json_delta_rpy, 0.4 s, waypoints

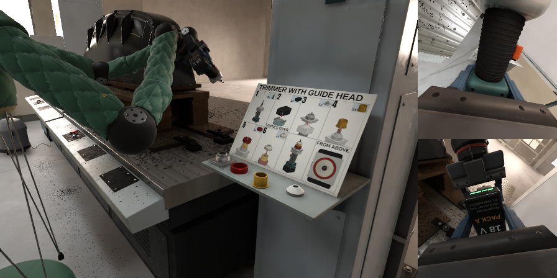R 824 -312 453, 89 20 -42, 43 -67 60, 64. L 869 -310 416, -15 -71 -69, 46 -67 58, 64. Base. Camera 43 -1217 461, 65 69 -30, 73 -69 0

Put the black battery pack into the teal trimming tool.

{"right": {"position": {"x": -2.9, "y": 0.0, "z": 1.9}, "rotation": {"roll": 0.0, "pitch": -0.1, "yaw": 0.0}, "grip": 0.49}, "left": {"position": {"x": 0.0, "y": 0.5, "z": 2.2}, "rotation": {"roll": 0.1, "pitch": -0.7, "yaw": 0.0}, "grip": 0.49}, "base": {"forward": 0.0, "left": 0.2, "turn_left": 0.0}}
